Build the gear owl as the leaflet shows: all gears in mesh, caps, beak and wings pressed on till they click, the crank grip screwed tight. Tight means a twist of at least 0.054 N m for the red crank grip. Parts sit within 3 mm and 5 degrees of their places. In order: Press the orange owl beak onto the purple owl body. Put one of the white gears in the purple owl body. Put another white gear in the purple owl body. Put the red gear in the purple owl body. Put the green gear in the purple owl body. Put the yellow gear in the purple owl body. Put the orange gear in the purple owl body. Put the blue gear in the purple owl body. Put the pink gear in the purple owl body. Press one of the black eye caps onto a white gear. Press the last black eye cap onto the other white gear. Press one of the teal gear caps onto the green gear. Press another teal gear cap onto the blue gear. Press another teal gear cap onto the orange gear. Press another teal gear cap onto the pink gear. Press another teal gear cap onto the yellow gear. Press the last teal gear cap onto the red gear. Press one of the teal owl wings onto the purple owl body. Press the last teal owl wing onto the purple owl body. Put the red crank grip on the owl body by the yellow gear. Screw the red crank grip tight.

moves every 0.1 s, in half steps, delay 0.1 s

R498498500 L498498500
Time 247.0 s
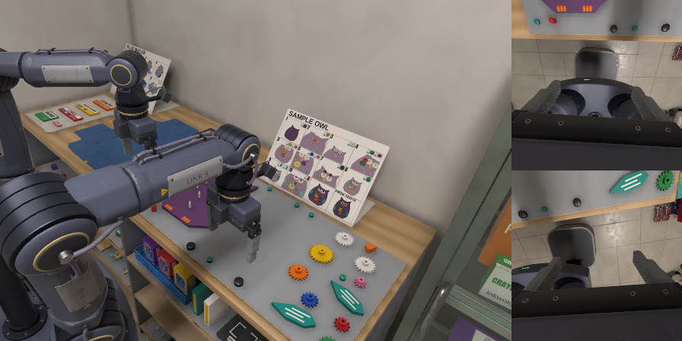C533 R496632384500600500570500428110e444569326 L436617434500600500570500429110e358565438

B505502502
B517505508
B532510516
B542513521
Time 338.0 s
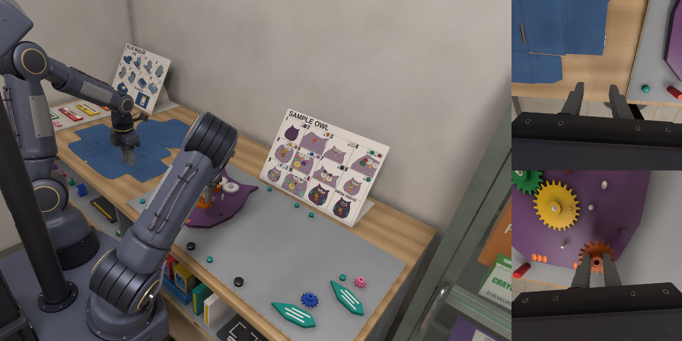C533 R467678477500600500593500463018e482583407 L396673519500600500574500433039e360569466

R443520540
R468524521
R487516507
R498506500
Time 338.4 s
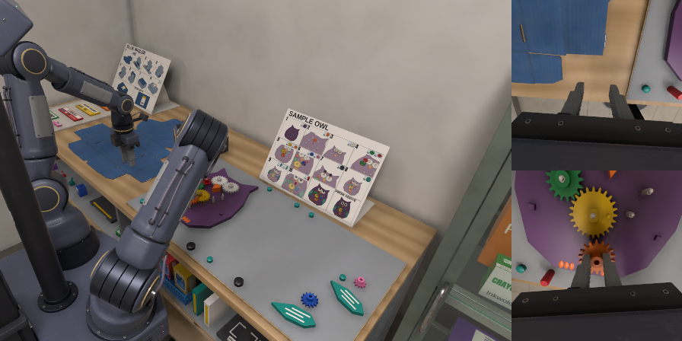C533 R456681485500600500593500463018e477587417 L396673519500600500574500433039e360569466

hold
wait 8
R500500496
R503500494
hold
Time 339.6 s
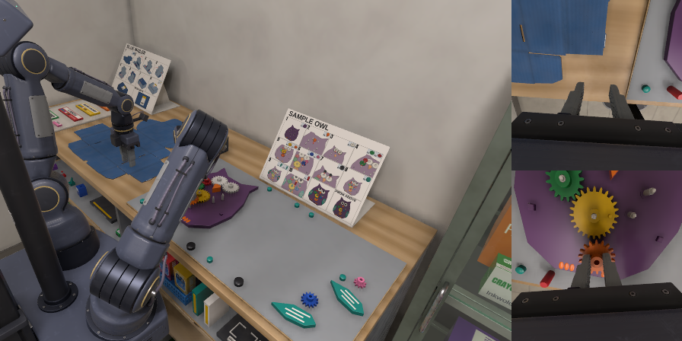C533 R456682485500600500593500463018e477587418 L396673519500600500574500433039e360569466

R500498498
hold
hold
R498500496
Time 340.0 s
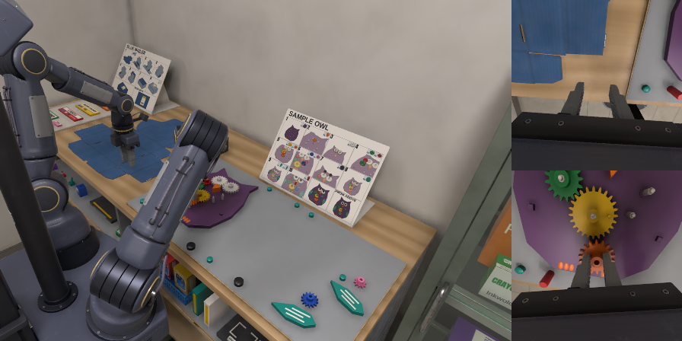C533 R456682485500600500593500463018e477587418 L396673519500600500574500433039e360569466

R499502494500498500500
R498506496
R500510498
R500514498
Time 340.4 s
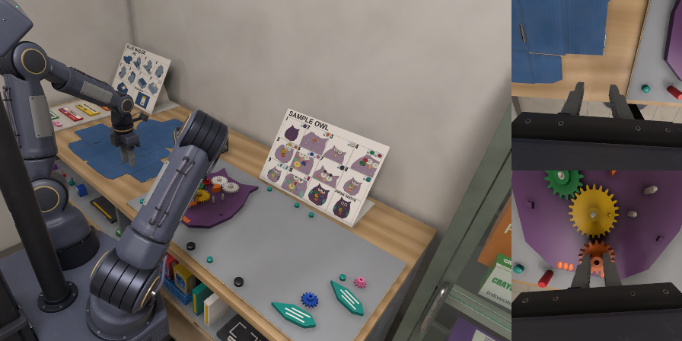C533 R456683484500600500593500463018e477587418 L396673519500600500574500433039e360569466

R500514498
R498510498
hold
hold
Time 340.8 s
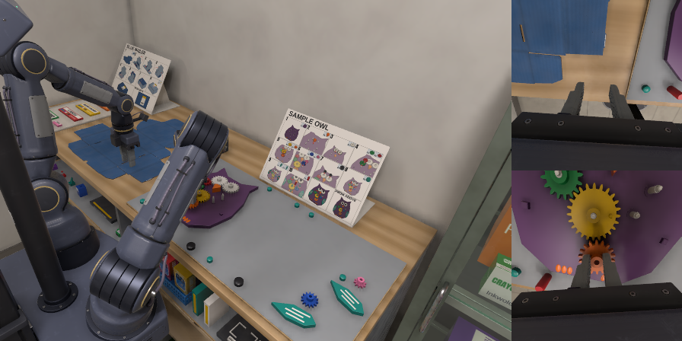C533 R456686484500600500593500463018e477588419 L396673519500600500574500433039e360569466

R500498496
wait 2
R500508498502500500500
R500516498
R500518498
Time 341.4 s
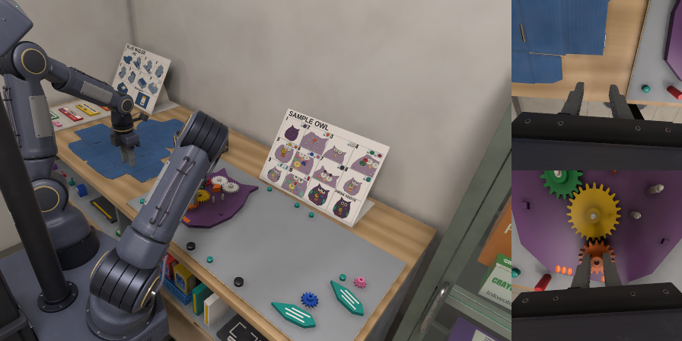C533 R456687484499600501593501463018e477588419 L396673519500600500574500433039e360569466

R500512498502500500510
R500506498502500500508
hold
hold
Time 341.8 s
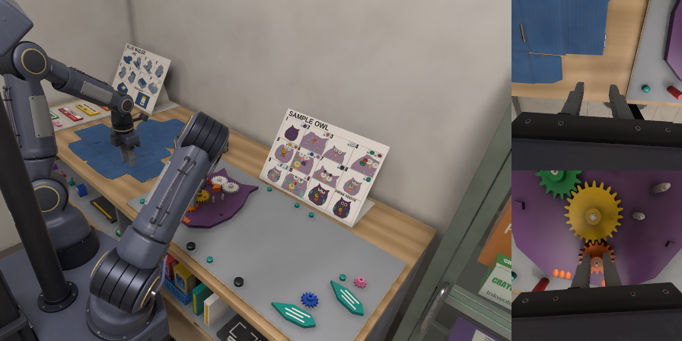C533 R456689484499600502593501463018e477589420 L396673519500600500574500433039e360569466

hold
hold
R500496498
R500484498
R502468496500500500504
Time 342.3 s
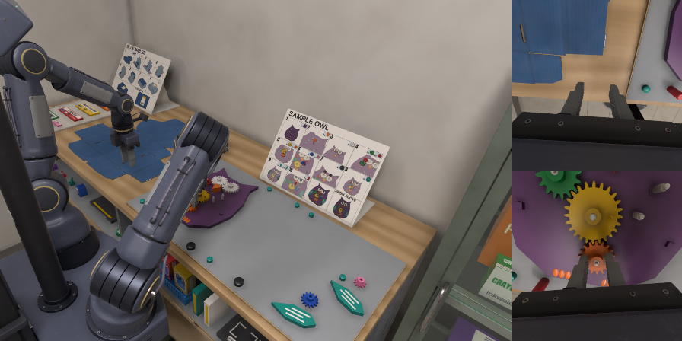C533 R456689484499600501593501463026e477589420 L396673519500600500574500433039e360569466

R511454487
R525452473
R550464449
R572482430
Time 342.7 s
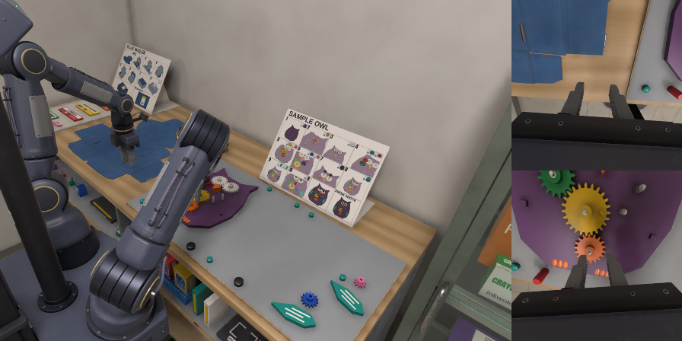C533 R460680481499600502593501463030e478586415 L396673519500600500574500433039e360569466

R586496417e539482424
R583500419e534486425
R586500417e526486424
R586498417e518488426
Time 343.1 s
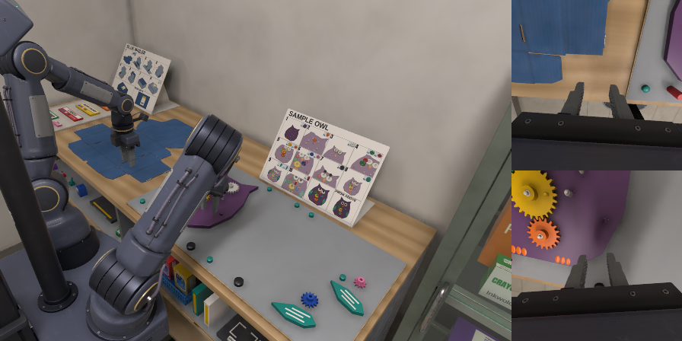C533 R477680465499600502593501463030e485581399 L396673519500600500574500433039e361569466

R583498419
R583498419498502500500
R583500419
R581500420
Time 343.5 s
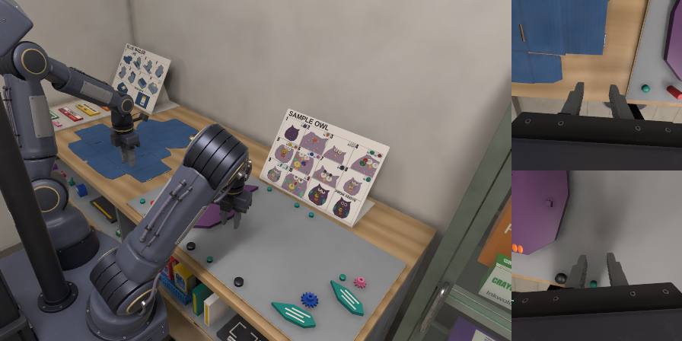C533 R495679449499600501593501463030e488578384 L396673519500600500574500433039e361569466

R583498421
R583498419
R583500419
R585500419
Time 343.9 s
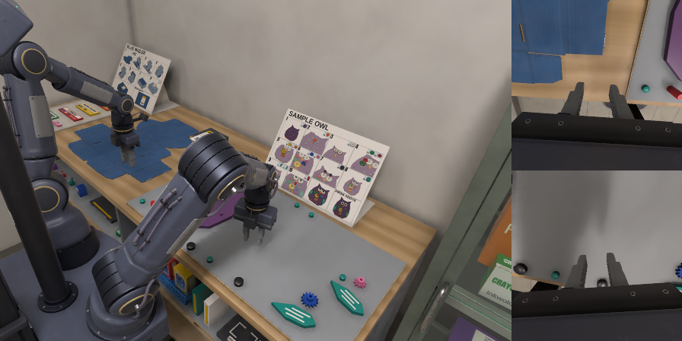C533 R512680432499600501593501463030e487577372 L396673519500600500574500433039e361569466

R585498419
R581498420
R581498420
R583500421
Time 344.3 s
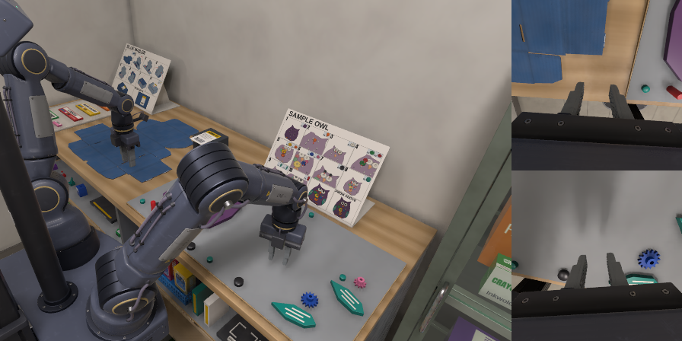C533 R530679416499600501593501463030e488578365 L396673519500600500574500433039e361569466

R583506419
R579512424
R559528444
R534540468498500498500
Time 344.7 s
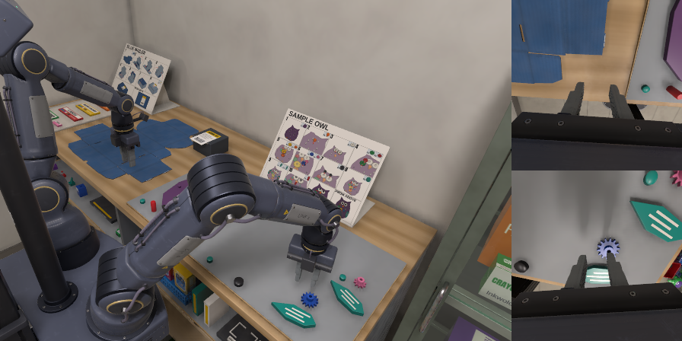C533 R547681400499600501593501463030e491581362 L396673519500600500574500433039e361569466

R511532487
R502516496
hold
hold
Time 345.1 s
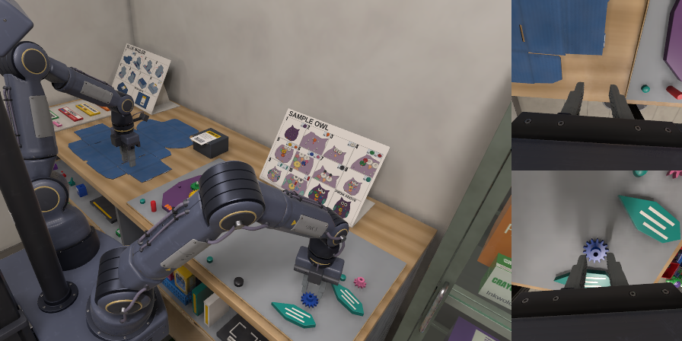C533 R549687398500600500593500463030e495584362 L396673519500600500574500433039e361569466

hold
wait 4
R496498500
hold
hold
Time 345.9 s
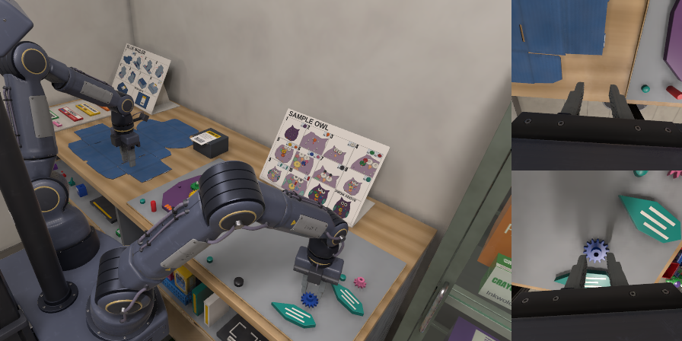C533 R549687398500600500593500463030e495584362 L396673519500600500574500433039e361569466

hold
R500516500
R500530502e520516500
R500532502500502500500
R498520500
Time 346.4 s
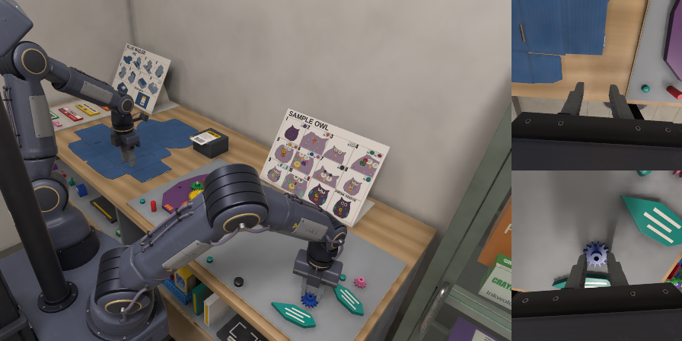C533 R549691398500600500593500462030e497585363 L396673519500600500574500433039e361569466

R498508500
hold
hold
R498500498500500500470
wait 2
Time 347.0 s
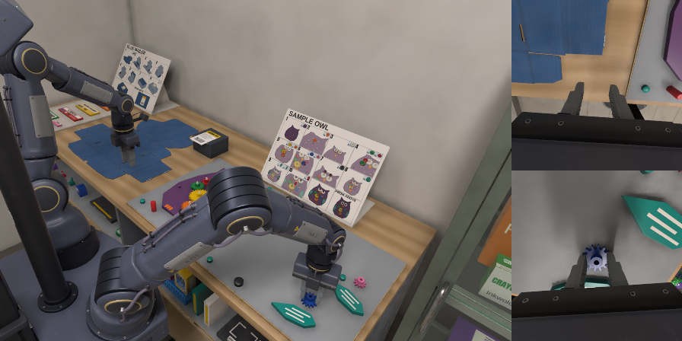C533 R549693398500600500592500462030e499586363 L396673519500600500574500433039e361569466

R498498500
hold
hold
hold
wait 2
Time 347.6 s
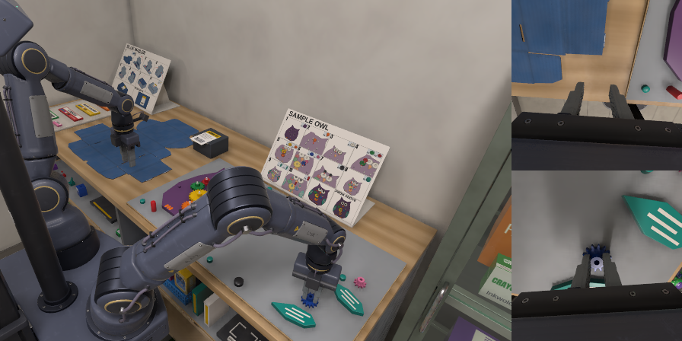C533 R549693398500600500592500462018e499586363 L396673519500600500574500433039e361569466

hold
R498490498
R498476498
R496454504
R488436515500498500500
